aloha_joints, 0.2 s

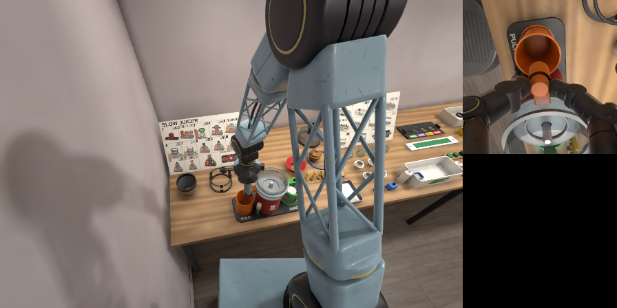R joints -20 26 -2 134 -10 19 27, 499 132 210, 3 -6 -100, 100 3 3, 18, tips 0 -22 175, 30 95 176, 0 19 178, -30 95 176. Torso joints 597. Base. Camera 18 203 985, 65 -1 -76, -1 -100 0
[-0.357, 0.459, -0.027, 2.341, -0.167, 0.335, 0.465, 0.12, 0.000, -0.022, 0.175, 0.030, 0.095, 0.176, 0.000, 0.019, 0.178, -0.030, 0.095, 0.176, 0.597, 0.000, 0.000, 0.000]

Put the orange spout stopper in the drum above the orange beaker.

[-0.359, 0.459, -0.030, 2.340, -0.164, 0.336, 0.471, 0.02, 0.000, -0.020, 0.174, 0.030, 0.095, 0.176, 0.000, 0.015, 0.177, -0.030, 0.095, 0.176, 0.597, 0.000, 0.000, 0.000]
